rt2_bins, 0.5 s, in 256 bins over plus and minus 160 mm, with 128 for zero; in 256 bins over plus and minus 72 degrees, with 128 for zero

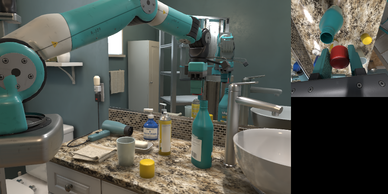R 766 205 307, 0 -1 -100, -62 -78 1, 34. Camera 376 -552 415, 24 96 -16, 97 -24 0

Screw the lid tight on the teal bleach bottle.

0 146 134 123 128 127 123 253
